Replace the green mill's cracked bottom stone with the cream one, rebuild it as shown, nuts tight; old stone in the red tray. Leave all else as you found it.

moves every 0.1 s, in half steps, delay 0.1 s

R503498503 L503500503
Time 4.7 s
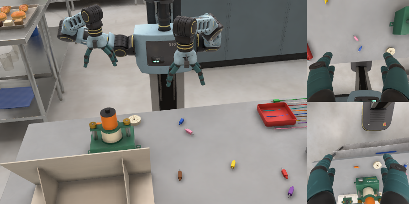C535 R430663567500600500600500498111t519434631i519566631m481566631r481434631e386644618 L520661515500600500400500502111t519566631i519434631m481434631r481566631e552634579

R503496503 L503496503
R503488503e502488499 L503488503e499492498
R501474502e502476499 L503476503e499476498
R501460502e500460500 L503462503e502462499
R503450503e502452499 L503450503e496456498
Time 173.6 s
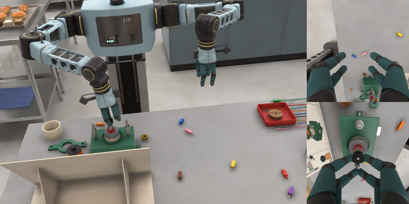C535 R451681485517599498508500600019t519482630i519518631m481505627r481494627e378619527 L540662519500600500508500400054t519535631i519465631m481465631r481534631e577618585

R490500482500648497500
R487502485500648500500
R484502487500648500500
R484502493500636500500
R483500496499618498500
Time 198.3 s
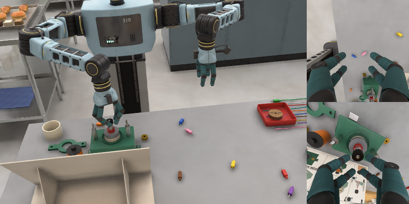C535 R449679481509598485587500550040t518471631i519528631m481517628r481482629e378616527 L540662519500600500508500400054t519535631i519465631m481465631r481534631e577618585

R398488544505478503500
R378506554507472505500m500508500r500492500
R367524560508470506500t500499500i500501500r500496500
R366534561509470508500
R366540561509470508500
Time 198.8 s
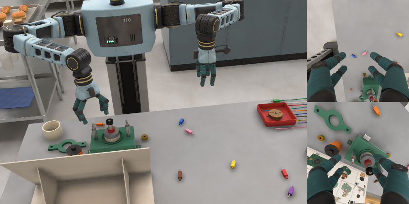C535 R426679492508599489576501564075t518454631i519546631m481545632r481455631e354617538 L540662519500600500508500400054t519535631i519465631m481465631r481534631e577618586

R366542561509470508500r500499500e410520576
R369546562509470508500
R369548562508470509500
R370552560508470509500
R375554559508470509500
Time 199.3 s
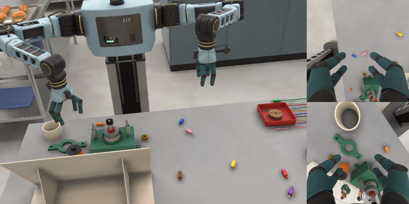C535 R398688505505600496560500580076t518454631i519546631m481545632r481454631e335622557 L540662519500600500508500400054t519535631i519465631m481465631r481534631e577618585

R391552554506474508500
R410546545504480507500
R441534529502488506500
R470518515
R490508506
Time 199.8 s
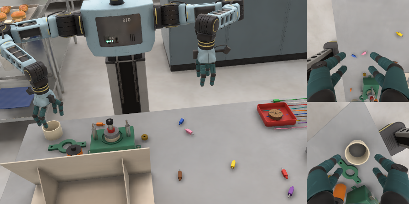C535 R378697514501600499547500588076t518454631i519546631m481545632r481454631e329627571 L540662519500600500508500400054t519535631i519465631m481465631r481534631e577618585

R497502503501498502500
R500500503
hold
hold
hold
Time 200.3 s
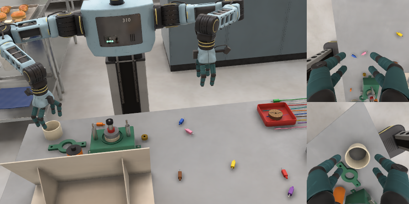C535 R377698514500600500546500589076t518454631i519546631m481545632r481454631e328627571 L540662519500600500508500400054t519535631i519465631m481465631r481534631e577618585

hold
R503500500
hold
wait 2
R500512503
R498526501
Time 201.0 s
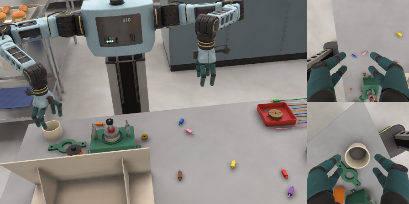C535 R377699514500600500546500589076t518454631i519546631m481545632r481454631e329627571 L540662519500600500508500400054t519535631i519465631m481465631r481534631e577618585

R498544501
R498554501
R498548501
R500534503
R500516503
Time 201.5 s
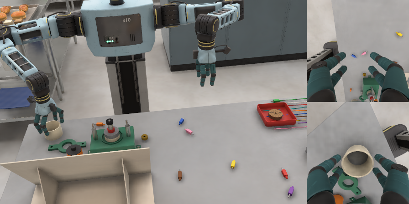C535 R377708514500600501546499589076t518454631i519546631m481545632r481454631e329628568 L540662519500600500508500400054t519535631i519465631m481465631r481534631e577618585

R500506503
hold
hold
Rt500506500i500494500m500496500r500506500
Rt500512500i500488500m500489500r500512500
Rt500512500i500488500r500512500
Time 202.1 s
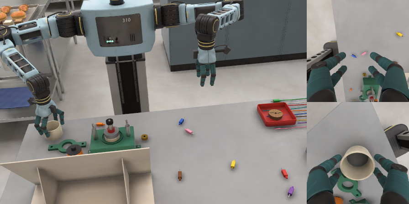C535 R377710514500600500546500589065t518460631i519541631m481541632r481459631e330629568 L540662519500600500508500400054t519535631i519465631m481465631r481534631e577618585

Rt500501500i500497500m500498500r500503500
Rt500506499i500487499m500489499r500512499
Rt500513498i500477497m500478497r500521497
R500496500t500516498i500474496m500476496r500525496
R500486500
R501468502
R510436499498498501500t500514498i500475495
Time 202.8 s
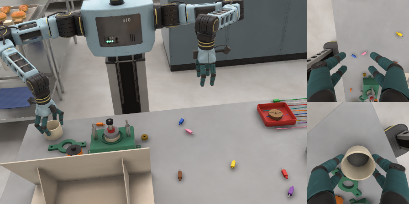C535 R377708514500600500546500589060t519462631i519539631m481539632r481462631e329628569 L540662519500600500508500400054t519535631i519465631m481465631r481534631e577618585

R523408493498494501500
R547392484500490500500e514470473
R567392474500484500500e524462448
R588402467500480500500e542458423
R601412461500476500500e556458411
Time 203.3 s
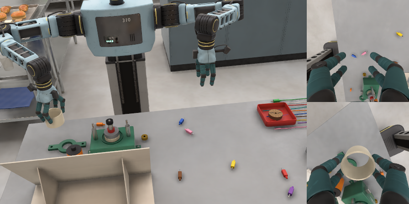C535 R386689510500600499540501592060t519462631i519539631m481539632r481462631e331624565 L540662519500600500508500400054t519535631i519465631m481465631r481534631e577618585

R610426456502474499500e566458407
R614436455500472500500e580458409
R619444454499472498500
R621450455499472498500
R625456452499472498500
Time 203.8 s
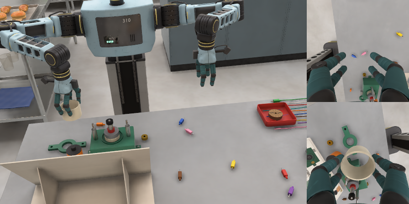C535 R410674500499600500521500598060t519462631i519539631m481539632r481462631e345615546 L540662519500600500508500400054t519535631i519465631m481465631r481534631e577618585

R625464452499470498500
R626470451499470498500
R625476452499470498500
R610486459499474498500
R589494466497480497500
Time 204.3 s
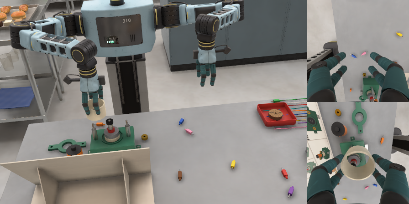C535 R437667489499600501499499600060t519462631i519539631m481539632r481462631e370611531 L540662519500600500508500400054t519535631i519465631m481465631r481534631e577619585

R556500479496486498500
R525502489
hold
R497500500
hold
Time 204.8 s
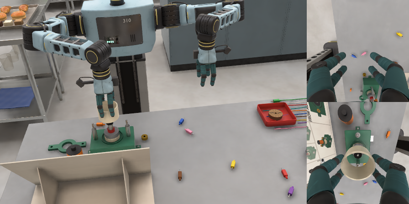C535 R447667485500600500491500600060t519462631i519539631m481539632r481462631e383612527 L540662519500600500508500400054t519535631i519465631m481465631r481534631e577619585

hold
hold
hold
hold
R494498502
hold
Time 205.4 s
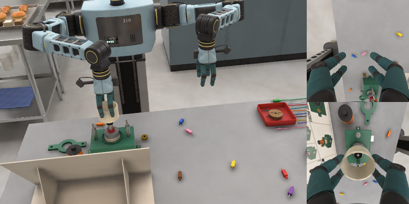C535 R447667485500600499491501600060t519462631i519539631m481539632r481462631e382612527 L540662519500600500508500400054t519535631i519465631m481465631r481534631e577619586

hold
hold
R497516503
R497534503
R497556503
R497570503
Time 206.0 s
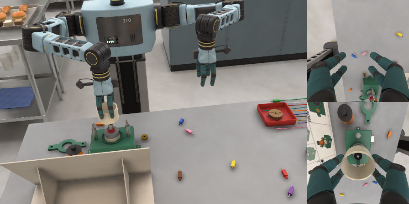C535 R446670485500600499491501600060t519462631i519539631m481539632r481462631e382613527 L540662519500600500508500400054t519535631i519465631m481465631r481534631e577619586

R498580501
R500580503
R497572503e506528495
R498558504e507520496
R497540503
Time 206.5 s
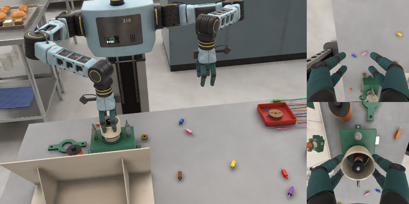C535 R447686485500600500491500600060t519462631i519539631m481539632r481462631e382620526 L540662519500600500508500400054t519535631i519465631m481465631r481534631e577618586

R497526503
R497512503
hold
hold
Rt500511499i501481497m501483498r501518497
R498500501502500499500t500504500i500494500m500494500r500506500
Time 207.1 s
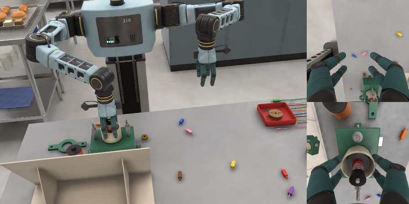C535 R446692485500600499491501600060t519462631i519539631m481539631r481462631e383622526 L540662519500600500508500400054t519535631i519465631m481465631r481534631e577619586

Rt500499500i500501500m500501500r500499500
R498494501t500497500i500503500m500503500r500497500
R497476503t500495500i500505500m500505500r500495500
R493454504t500493500i500507500m500507500r500493500
R468440506i500504500m500505500r500495500
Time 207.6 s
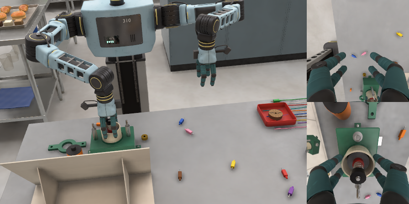C535 R446689485500600500491500600072t519456631i519544631m481544632r481457631e382621526 L540662519500600500508500400054t519535631i519465631m481465631r481534631e577619586

R437440512t500497500m500502500
R404460516
R381482520
R369506522
R368524523t500501500
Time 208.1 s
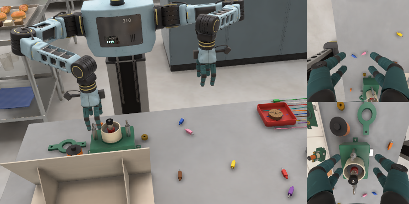C535 R427682488501600499491501600076t519453631i519546631m481546632r481454631e364617532 L540662519500600500508500400054t519535631i519465631m481465631r481534631e577619585

R372540522m500500499
R378554520
R388572519e435524547
R405586518
R432588513
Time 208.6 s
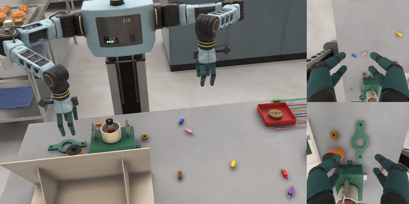C535 R404692492501600500491500600076t519454631i519546631m481546631r481454631e349621542 L540662519500600500508500400054t519535631i519465631m481465631r481534631e577619586

R458578509
R481554506
R493530504498502501500
hold
hold
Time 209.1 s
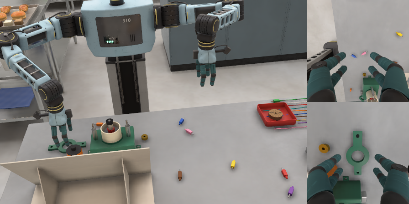C535 R397706493500600500491500600076t519454631i519546631m481546631r481454631e345626545 L540662519500600500508500400054t519535631i519465631m481465631r481534631e577618585

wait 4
R501498502
hold
hold
hold
R500512500
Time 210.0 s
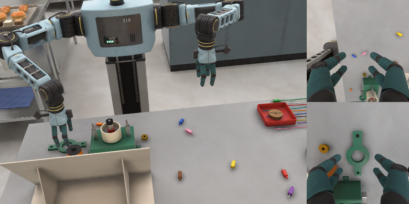C535 R397706493500600500492500600076t519454631i519546631m481546631r481454631e345626545 L540662519500600500508500400054t519535631i519465631m481465631r481534631e577618585

R500528500
R500546503
R500556503
R500548503
R501534502
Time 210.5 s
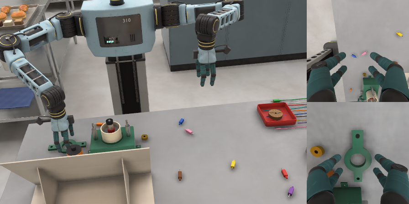C535 R397715493500600500492500600076t519454631i519546631m481546631r481454631e347630543 L540662519500600500508500400054t519535631i519465631m481465631r481534631e577618585

hold
R500506503
hold
hold
hold
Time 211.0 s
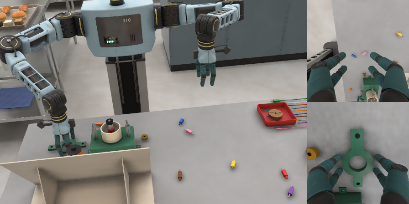C535 R397717493500600500492500600076t519454631i519546631m481546631r481454631e347631543 L540662519500600500508500400054t519535631i519465631m481465631r481534631e577618585

Rt500506500i500495500m500493500r500505500
Rt500512500i500489500m500487500r500511500
Rt500511500i500489500r500511500
Rt500499500i500496500m500499500r500504500
Rt500503500i500496500m500495500r500503500
Rt500510499i500486499m500485499r500513499
Rt500517497i500477496m500476496r500522496
Rt500517497i500475495m500474495r500525495
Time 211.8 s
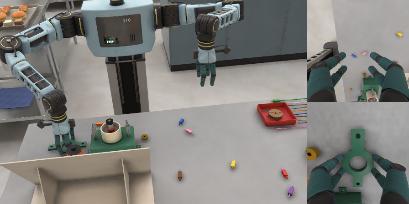C535 R397717493500600500492500600061t519462631i519539631m481539631r481462631e347631543 L540662519500600500508500400054t519535631i519465631m481465631r481534631e577618585

R498496501
R498484501r500523496
R500468500t499516498
R504436502
R511408501
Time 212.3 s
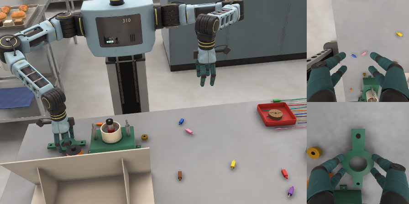C535 R397714493500600500492500600060t519462631i519539631m481539631r481462631e347630543 L540662519500600500508500400054t519535631i519465631m481465631r481534631e577618585

R521388500e502458499
R534380497e512454492
R550382494e526454481 Le499500496
R567390493e539458472
R585400488
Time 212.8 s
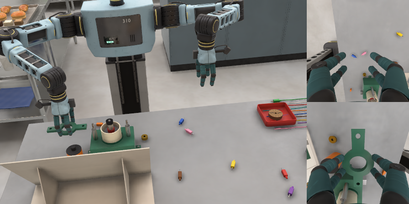C535 R405688492500600499492501600060t519462631i519539631m481539631r481462631e348620542 L540662519500600500508500400054t519535631i519465631m481465631r481534631e577619585

R597414488
R608428485500498500500
R615442484500498500500
R620460484
R622476486
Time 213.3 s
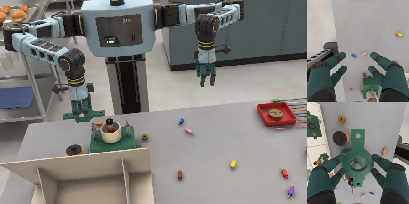C535 R426674488499600500491500600060t519462631i519539631m481539631r481462631e362614534 L540662519500600500508500400054t519535631i519465631m481465631r481534631e577619585

R612498486
R594518491
R559530495
R526532499
R503524500
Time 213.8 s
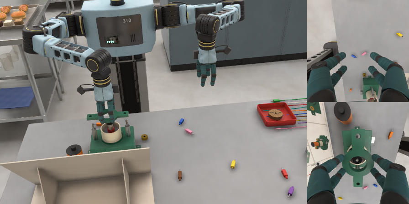C535 R447675485499600501491499600060t519462631i519539631m481539631r481462631e382615527 L541662519500600500508500400054t519535631i519465631m481465631r481534631e577619585

R497514500
hold
hold
R498500504
hold
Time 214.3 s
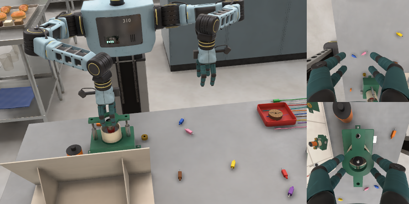C535 R447678485500600500491500600060t519462631i519539631m481539631r481462631e382616526 L541662519500600500508500400054t519535631i519465631m481465631r481534631e577619586

hold
hold
R498502501500498500500
R498508501500496500500
R498512501
R497512503
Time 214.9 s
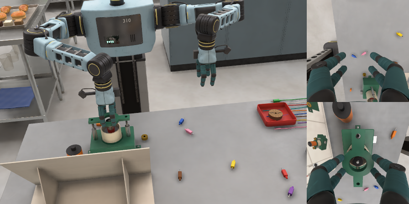C535 R447679485500600500490500599060t519462631i519539631m481539631r481462631e382617526 L540662519500600500508500400054t519535631i519465631m481465631r481534631e577619586

R497512503
R497512503
R498512501
R498512501
R497512503
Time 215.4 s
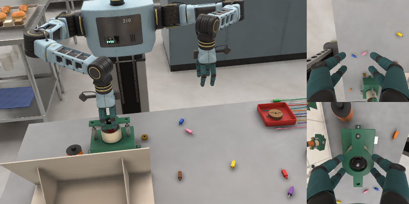C535 R447682485500600500489500599060t519462631i519539631m481539631r481462631e382618526 L540662519500600500508500400054t519535631i519465631m481465631r481534631e577619585

R497512503
R497512503
R497512503
R498512501
R498512501
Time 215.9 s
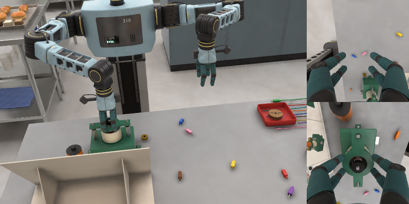C535 R447685485500600500489500599060t519462631i519539631m481539631r481462631e382620526 L540662519500600500508500400054t519535631i519465631m481465631r481534631e577619585

R498512501
hold
hold
hold
Rt500508500i500488499m500487499r500512499
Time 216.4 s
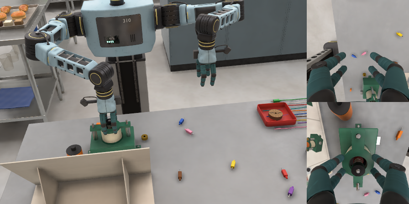C535 R447687485500600500489500599061t519462631i519539631m481539631r481462631e383620526 L540662519500600500508500400054t519535631i519465631m481465631r481534631e577619585

Rt500501500i500501500m500501500r500501500
Rt500498500i500502500m500502500r500498500
Rt500496500i500504500m500504500r500496500
Rt500494500i500505500m500505500r500494500
Rt500494500i500505500m500505500
Rt500497500i500502500m500502500
hold
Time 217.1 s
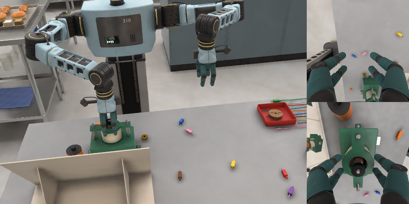C535 R447687485500600500489500599075t519454631i519546631m481545631r481455631e383621526 L540662519500600500508500400054t519535631i519465631m481465631r481534631e577619585

hold
R497498503
R497490503
R497478503
R508458506500500497500
R526434515
R552428527501502492500e527464501
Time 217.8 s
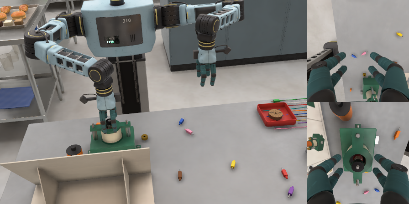C535 R448681486501600500489500599075t519454631i519546631m481545631r481455631e383618526 L540662519500600500508500400054t519535631i519465631m481465631r481534631e577619585

R579444540501502489500e537474500
R598476551503504485500
R605510553501504483500
R600542549501504483500
R587570544503504485500
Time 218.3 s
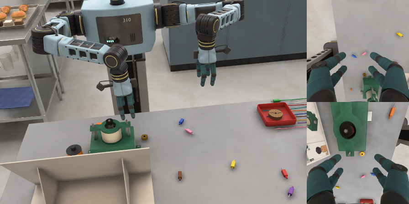C535 R466676494509600500492500600075t519454631i519546631m481545631r481455631e390615526 L541662519500600500508500400054t519535631i519465631m481465631r481534631e577618586

R571594537502502487500
R553610528499502490500
R535610520499502493500
R519596513
R506572508
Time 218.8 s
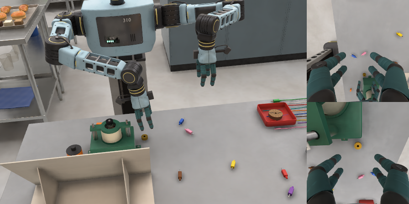C535 R481699501516599502493499600075t519454631i519546631m481545631r481455631e401628525 L540662519500600500508500400054t519535631i519465631m481465631r481534631e577618585

R501546504
R498522501
R497508503499500498500
hold
hold
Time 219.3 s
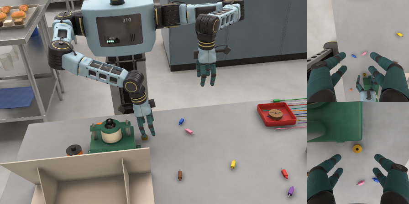C535 R481705501517599501493500600075t519454631i519546631m481545631r481455631e402631525 L540662519500600500508500400054t519535631i519465631m481465631r481534631e577618585

hold
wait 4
R497512500t500512500i500489500m500488500r500511500
R497526500
R497546500t500512500i500489500m500488500r500511500
R498554501t500505500i500490500m500495500r500510500
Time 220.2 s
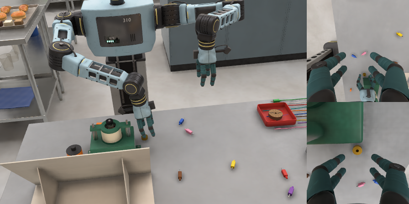C535 R481709501517599501493500600053t519466631i519536631m481534631r481465631e402633526 L540662519500600500508500400054t519535631i519465631m481465631r481534631e577618585

R498548501t500505500i500495500m500495500r500505500
R498534501t500504500i500495500m500495500r500505500
Rt500505500i500494499m500493499r500506499
Rt500501500i500498500m500498500r500502500
hold
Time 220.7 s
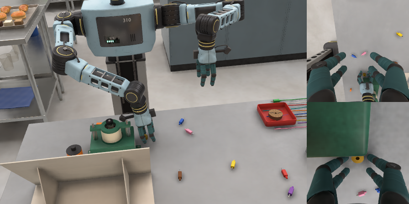C535 R481716501517599501493500600039t519472631i519528631m481528631r481473631e404637526 L540662519500600500508500400054t519535631i519465631m481465631r481534631e577618585

Rr500499500
hold
Rt500506500i500493500m500494500r500507500
Rt500512500i500487500m500488500r500512500
Rt500512500i500487500m500488500r500512500
Rt500503499i500495499m500495499r500505499
Rt500506497i500488495m500490496r500510496
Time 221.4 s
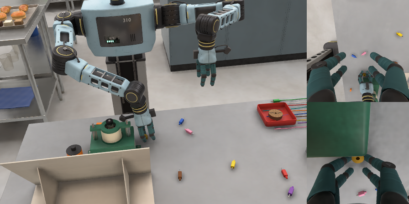C535 R481716501517599501493500600023t519480632i519520632m481517631r481483631e404637526 L540662519500600500508500400054t519535631i519465631m481465631r481534631e577618585

Rt500512495i500479491m500483492r500517492
R498498501t500515494i500476489m500481491r500519491
R498486501i500478490m500487494
R497468503500498500500t500517494i500476489m500490495r500511495
R496436501500490500500t500516494
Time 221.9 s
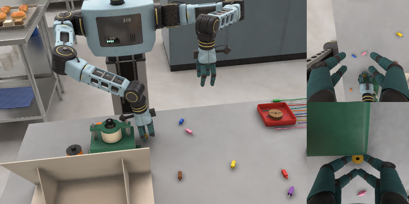C535 R481715501517599501493500600020t519481630i519518631m481506626r481494626e404637526 L540662519500600500508500400054t519535631i519465631m481465631r481534631e577618585

R493408501500476500500
R488388502500446500500
R481382503500416500500
R476394502500390500500
R472410501501376502500
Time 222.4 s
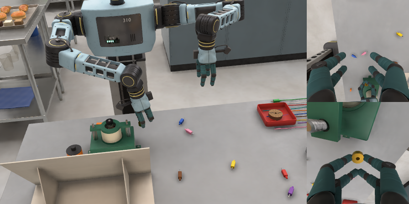C535 R479692501515599508451501587020t519482630i519518631m481506626r481495626e400627525 L540662519500600500508500400054t519535631i519465631m481465631r481534631e577618585

R469430497501368502500
R466442494501366502500
R464454491501366502500
R461462488500366500500
R461468486500366500500
